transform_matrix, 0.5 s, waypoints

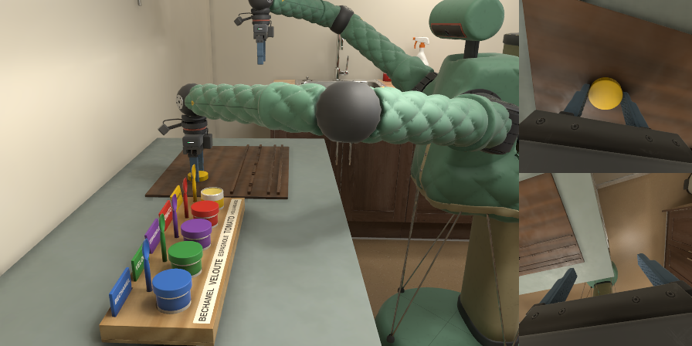R 703 -232 294, 0 0 -100, 0 -100 0, 110. L 856 239 22, 0 0 -100, 0 -100 0, 56. Base. Camera 595 1368 429, 7 -94 -34, -100 -7 -1
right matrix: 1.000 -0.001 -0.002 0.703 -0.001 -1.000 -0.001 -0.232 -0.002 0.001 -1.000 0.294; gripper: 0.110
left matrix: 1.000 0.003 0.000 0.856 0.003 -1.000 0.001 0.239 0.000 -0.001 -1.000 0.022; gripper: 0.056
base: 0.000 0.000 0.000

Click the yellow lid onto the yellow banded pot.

right matrix: 1.000 -0.001 -0.002 0.703 -0.001 -1.000 -0.002 -0.232 -0.002 0.002 -1.000 0.294
left matrix: 1.000 0.003 0.000 0.849 0.003 -1.000 0.001 0.241 0.000 -0.001 -1.000 0.038; gripper: 0.046
